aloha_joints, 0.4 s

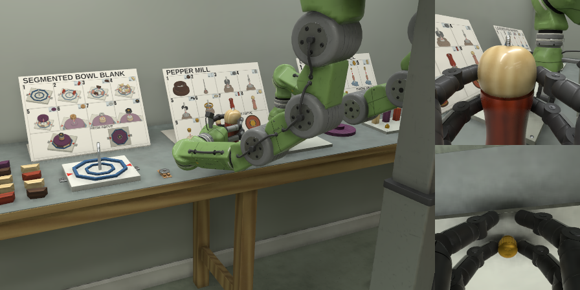R joints -7 16 31 56 47 -130 -23, 580 -133 17, 0 0 -100, 22 98 0, 15, tips 18 -15 147, 18 15 146, -18 17 147, -18 -17 148. L joints 13 5 34 38 131 -100 16, 600 65 129, 37 -92 14, -93 -38 0, 49, tips 18 32 146, 18 -34 146, -18 -30 146, -18 29 146. Torso joints 706. Base. Camera -634 949 603, 78 -52 -34, -55 -83 2
[0.226, 0.083, 0.592, 0.655, 2.283, -1.743, 0.271, 0.39, 0.018, 0.032, 0.146, 0.018, -0.034, 0.146, -0.018, -0.030, 0.146, -0.018, 0.029, 0.146, -0.129, 0.281, 0.550, 0.983, 0.821, -2.271, -0.404, 0.12, 0.018, -0.015, 0.147, 0.018, 0.015, 0.146, -0.018, 0.017, 0.147, -0.018, -0.017, 0.148, 0.706, 0.000, 0.000, 0.000]

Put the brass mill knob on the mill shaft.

[0.228, 0.080, 0.595, 0.658, 2.281, -1.745, 0.275, 0.27, 0.018, 0.005, 0.137, 0.018, 0.007, 0.130, -0.018, 0.006, 0.131, -0.018, -0.006, 0.132, -0.129, 0.278, 0.566, 0.981, 0.834, -2.291, -0.390, 0.12, 0.018, -0.016, 0.147, 0.018, 0.016, 0.147, -0.018, 0.013, 0.147, -0.018, -0.012, 0.146, 0.706, 0.000, 0.000, 0.000]
